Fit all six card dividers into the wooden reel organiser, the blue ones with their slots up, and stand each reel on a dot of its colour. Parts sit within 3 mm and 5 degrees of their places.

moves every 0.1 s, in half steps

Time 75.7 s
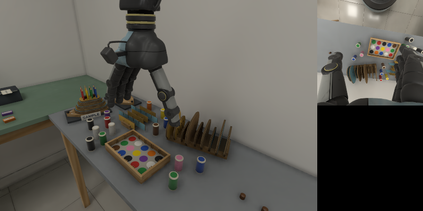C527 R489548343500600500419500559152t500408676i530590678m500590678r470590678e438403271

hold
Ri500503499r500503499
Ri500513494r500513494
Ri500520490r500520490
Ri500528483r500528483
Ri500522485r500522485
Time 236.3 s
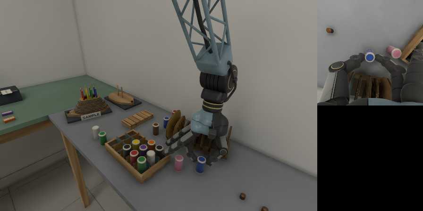C527 R536604357492599485403496525025t500473676i530620661m500522678r470622659e484450314

Ri500493506r500493506
R500498500t500508497i500493505m500488496r500492506
R500488500t500508498i500495503r500492506
R498472499i500496503r500492506
R495454502500498500500i500493504r500492505
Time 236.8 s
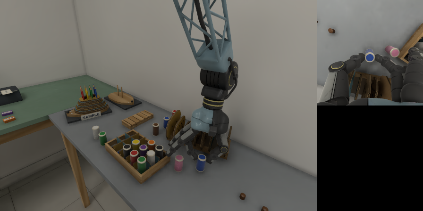C527 R536602357493599485403496525024t500474675i530610668m500522678r470612667e483448313

R488440505500494500500i500493504r500492505
R476426513500490500500i500496502r500493504
R458422521500490500500i500495502r500492504
R433430531500490500500i500495503
R415446540500488500500i500494503r500494503
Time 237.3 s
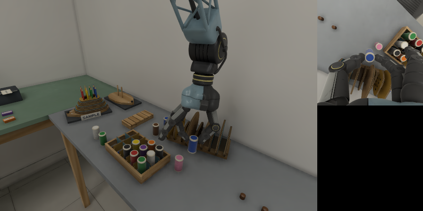C527 R526583362494599485401497517024t500474676i530600674m500522678r470600674e474435311

R403466546499488502500i500495502r500494502
R397480549499488502500
R397494549499490502500i500497501
R398500547500490500500e452482534
R404506544500488500500
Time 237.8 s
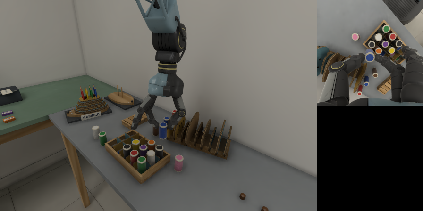C527 R500580374496599485400497507024t500474676i530595676m500522678r470594676e461427316

R412508541499488502500
R430514532499490502500
R446516527501490503500
R465518516
R483516507
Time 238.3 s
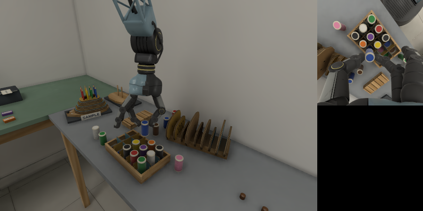C527 R486583380496599484400496499024t500474676i530595676m500522678r470594676e455427322

R496512500500500500500
hold
hold
hold
hold
R499510502
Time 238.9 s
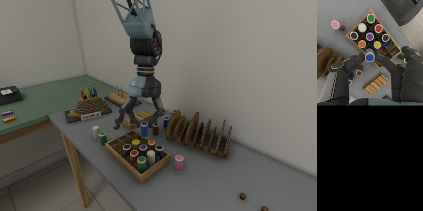C527 R485585380496599484400496499024t500474676i530595676m500522678r470594676e455428323

R496522503499500497500
R496536503
R496542503
R500546500501500498500
R501544498
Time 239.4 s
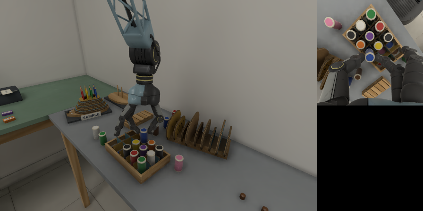C527 R485592381497599484400497499024t500474676i530595676m500522678r470594676e457433328

R500538500
R500530500
R500522500
R498514499
hold
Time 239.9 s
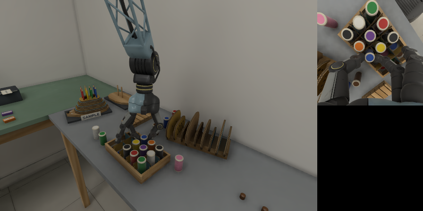C527 R485601381498599484400498499024t500474676i530595676m500522678r470594676e458437331

R500502500
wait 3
Rt500504499m500494499
Rt500499500m500499500
Rm500501500
Rt500499500
Rt500499500m500501500
Rt500499500i500502499m500501500r500502499
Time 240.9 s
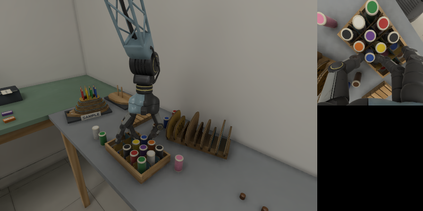C527 R485601381498599484400498499028t500472676i530595676m500524678r470594676e459437331

Rt500495500i500505497m500506500r500506498
Rt500490500i500516491m500510500r500517491
Rt500488500i500520488r500518490
Rt500495500i500519488m500505500r500516490
Ri500514490r500513491
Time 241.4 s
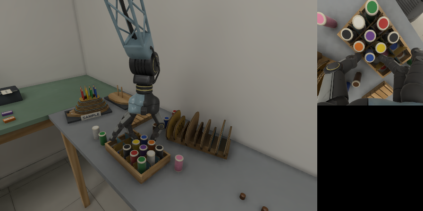C527 R485601381498599484400498499047t500462676i530617663m500533678r470615665e459437331

Rt500502500i500509493r500511492
R500490500i500506495r500508494
R500472500
R507458495501492498500
R519452485503480499500r500501499
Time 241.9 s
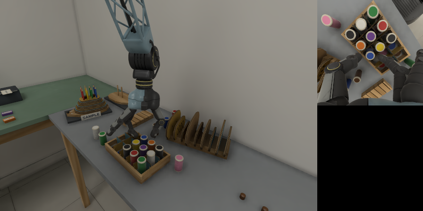C527 R485595380499599485400499495046t500464676i530624657m500533678r470624658e457434329

R536456473506468501500r500501499
R553466462507464504500
R564478452507462504500
R573490447507462504500r500502498e544492439
R577496445507462504500
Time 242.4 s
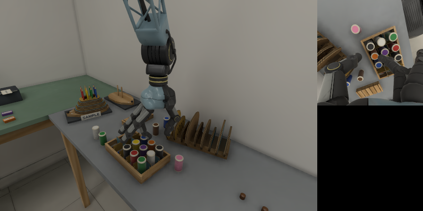C527 R500589370501600491407497463046t500464676i530624657m500533678r470623659e465429314

R574502445507464504500
R568510449506464505500
R560518456506464505500
R548524466504464504500
R535530475504464504500
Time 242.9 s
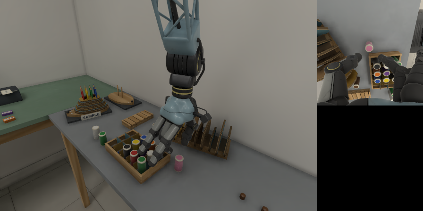C527 R516592359499600496424496435046t500464676i530624657m500533678r470623659e478432299

R521530486504472504500e545532464
R509528491e536528473
R504518497e520518487
Re506506496
hold
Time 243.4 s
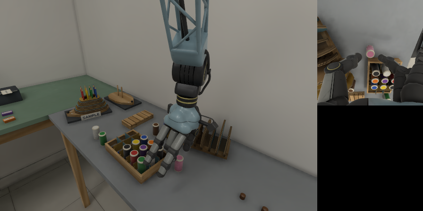C527 R517597358497600497430496429046t500464676i530624657m500533678r470623659e485438294

hold
hold
hold
R498512499t500503500m500496500r500502498
R498522499t500505500m500495500
R498530499t500505500m500495500
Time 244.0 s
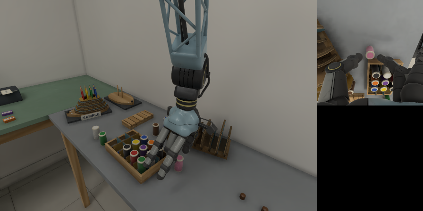C527 R517600358497600497430496429039t500467676i530624657m500530678r470622659e486439295

R500526500t500505500m500495500
R501518498t500505500m500495500
R500510500t500505500m500495500
Rt500505500m500495500
Rt500505500m500495500
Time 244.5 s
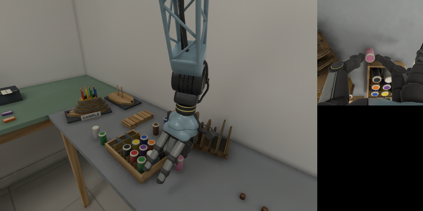C527 R517604357497600497430496429027t500473676i530624657m500524678r470622659e487442296

R500500500t500501500m500499500
Rt500503499i500498502m500494498r500501499
Rt500505498i500493506m500490496r500498502
Rt500507497m500488495r500493505
Ri500492506m500489496r500491507
R500498500t500508498i500492506m500489497r500492506
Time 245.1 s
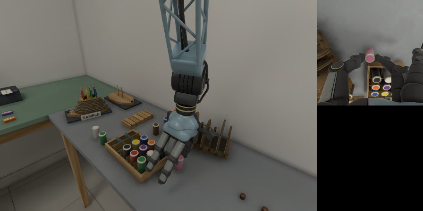C527 R517604357497600497430496429024t500474675i530616664m500522677r470611668e487442296

R500488500i500492506r500496503
R497476501i500492505
R495458502i500492505m500488496
R492444503i500492505
R482430509i500492505r500499500
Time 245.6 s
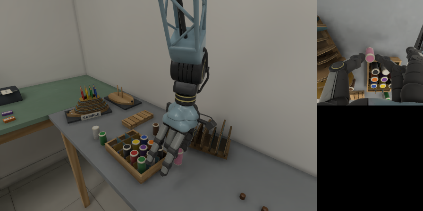C527 R516596358497600497430496429024t500475676i530605671m500522678r470609670e485437294

R465424516
R442428527
R423442538i500498501r500495503
R411464545r500493504
R404480548
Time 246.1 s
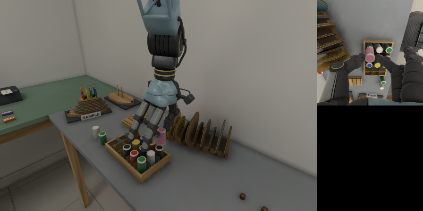C527 R499580366498600497430497429024t500475676i530599675m500522678r470602673e473425295

R402492549
R402500547i500499500r500497501
R411506545
R420510538i500498500r500497501
R436512530i500497501r500497501
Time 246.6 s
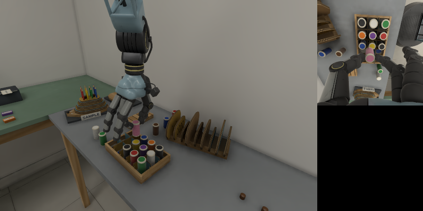C527 R476581377498600497430496429024t500475676i530597675m500522678r470598675e464422305

R453514523
R470518514
R486518506
hold
R500504500
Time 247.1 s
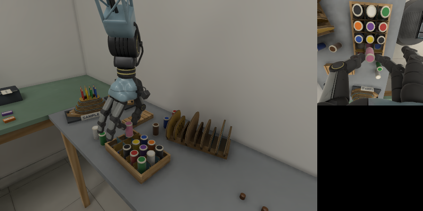C527 R471584380497600497430496429024t500475676i530595676m500522678r470596676e462424310

hold
hold
hold
R499514497
R498530499e499512520
R498548499e504522529
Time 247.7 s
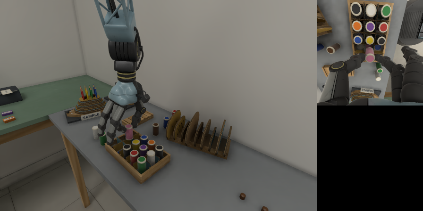C527 R471588380497600497430496429024t500475676i530595676m500522678r470596676e463426312

R499554502501498498500
R501552498
R500544500
R498532499
R500520500
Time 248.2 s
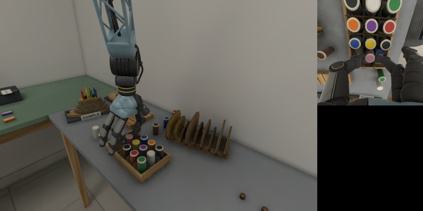C527 R471599380498600497430497428024t500475676i530595676m500522678r470596676e465432319

R500508500
hold
hold
R500502500
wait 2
Rt500504499m500494498
Rt500499500m500499500
Rm500501500
Rt500499500
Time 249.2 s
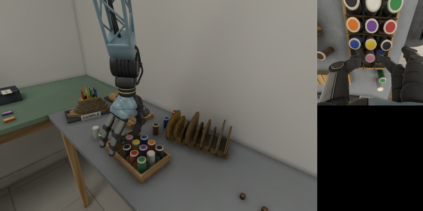C527 R471600380498600498430497428027t500473676i530595676m500524678r470596676e465433320

Rt500499500m500501500
Rt500499500m500501500
Rt500495500i500502499m500505500r500502499
Rt500491500i500515492m500509500r500515492
Rt500492500i500520489r500520489
Rt500495500i500520488r500519488
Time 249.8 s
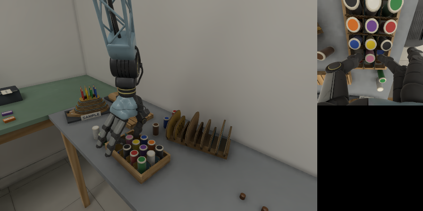C527 R471600380498600498430497428043t500465676i530611668m500532678r470612667e465433320

Ri500515489r500514490
Ri500509492r500510492
R500490500r500507494
R500472500i500505496
R486460506500506500500i500505496
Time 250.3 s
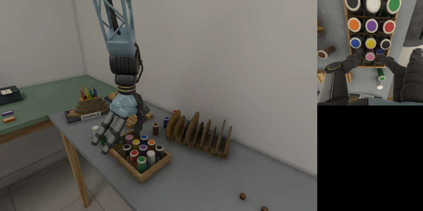C527 R471597380498600498430497428046t500464676i530619662m500533678r470622659e465432318

R462460519497518496500r500503497
R433470536494526495500i500504496r500503497
R411482547492530494500
R402490552491530496500r500503497
R400496553491530496500
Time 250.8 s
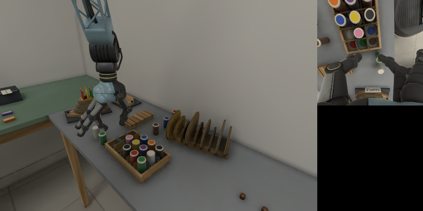C527 R454591388501600493417497445046t500464676i530624657m500533678r470622659e450427327

R402502552491530496500
R409508548493530496500r500504496
R424514540493530496500
R442518531492528498500
R460522522494522499500
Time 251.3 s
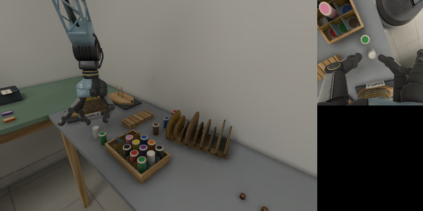C527 R432594400501599484404496471046t500464676i530625657m500533678r470622659e435431341

R479522510
R494516504
R500508500
hold
R501500498500500500500
hold
R500500500
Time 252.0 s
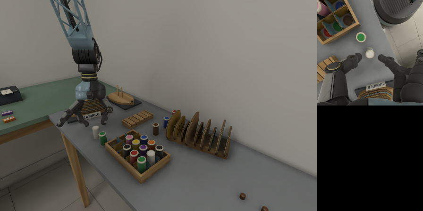C527 R430597401501599484404496474046t500464676i530625657m500533678r470622659e434434344

hold
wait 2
R501510498t500504500m500496500r500503498
R501522498t500505500m500495500
R501530498t500505500m500495500
R500526500t500505500m500495500
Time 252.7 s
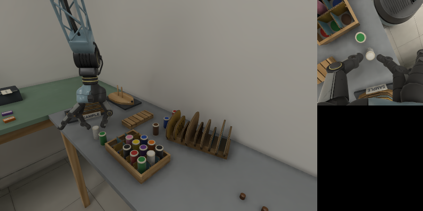C527 R430602400501599484404496474036t500469676i530625657m500529678r470624657e434437346

R500518500t500505500m500495500
R500510500t500505500m500495500
Rt500505500m500495500
Rt500505500m500495500
R500500500t500501499m500498499
Rt500503499i500497503m500493498r500497503
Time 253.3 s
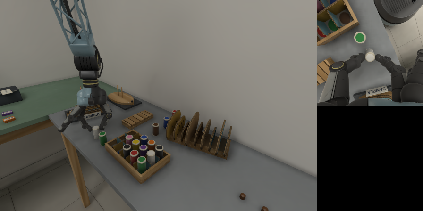C527 R430603400501599484404496474026t500474676i530625657m500524679r470625657e435438348

Rt500506498i500493506m500489496r500493506
Rt500507498i500493506m500488496r500493506
Rt500508497i500492506r500492506
R500498500i500492506r500492506
R500488500i500492506r500492506
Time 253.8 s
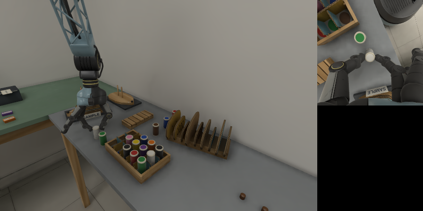C527 R430604400501599484404496474024t500475675i530615665m500522678r470615665e435438348

R501472498t500508498i500492505r500492505e490480488
R505452498500504500500i500492505r500492505
R513438496500506500500i500492505r500492505
R534430490500510500500i500492505r500492505
R557430484500510500500i500492504r500493504
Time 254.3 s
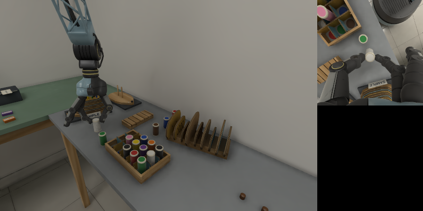C527 R433592400500599484403497477024t500475676i530603673m500522678r470603673e434430341

R582442479500512500500
R600460474499512502500
R614480470497512501500i500497501r500498501
R614492470498512499500
R606500472500512500500
